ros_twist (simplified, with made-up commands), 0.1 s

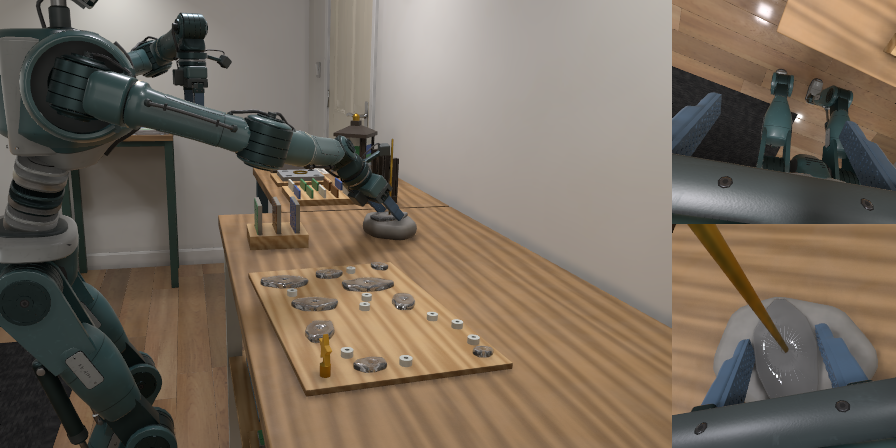R 702 -99 50, 70 13 -70, 18 -98 1, 57. L 308 170 250, 0 0 -100, 0 -100 0, 110. Base. Camera 19 -1359 387, 39 89 -25, 92 -39 2

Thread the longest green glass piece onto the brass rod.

right_twist: {linear: {x: 0.000, y: 0.000, z: 0.020}, angular: {x: 0.00, y: 0.00, z: 0.00}}
right_gripper: {position: 0.072}
left_twist: {linear: {x: 0.000, y: 0.000, z: 0.000}, angular: {x: 0.00, y: 0.00, z: 0.00}}
left_gripper: {position: 0.110}
cmd_vel: {linear: {x: 0.000, y: 0.000}, angular: {z: 0.00}}
